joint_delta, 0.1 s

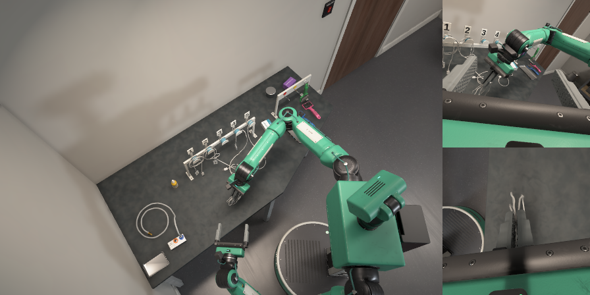R joints 72 55 -81 112 -107 65 3, 587 -213 1020, 29 28 -92, 80 -59 7, 4. L joints 43 17 -19 103 -76 74 -25, 572 17 1268, -7 -99 -7, -96 5 26, 110. Torso joints 741. Camera 524 325 2578, 8 -47 -88, -100 -6 -6

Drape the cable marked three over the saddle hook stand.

R545533523523523552519501
